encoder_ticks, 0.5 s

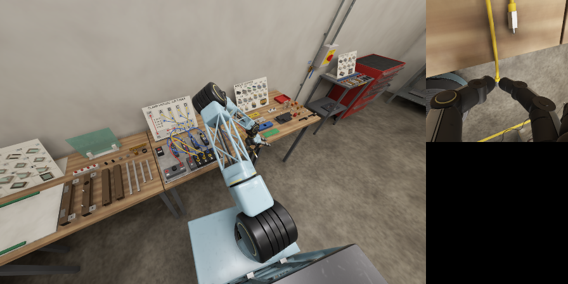R joints -8 68 -46 104 63 29 20, 627 -361 901, -3 -28 -96, -2 -96 28, 5, tips 0 -15 176, 30 123 159, 0 13 178, -30 122 160. Torso joints 686. Base. Head -17 49. Camera 15 180 1835, 63 -20 -75, -30 -96 0
1959,2818,1526,3230,2765,2377,2271,5,0,-15,176,30,123,159,0,13,178,-30,122,160,686,0,0,2048,1852,2602

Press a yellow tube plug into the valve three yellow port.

1912,2870,1494,3250,2766,2362,2380,24,0,-25,176,30,125,157,0,23,178,-30,125,157,686,0,0,2048,1854,2602
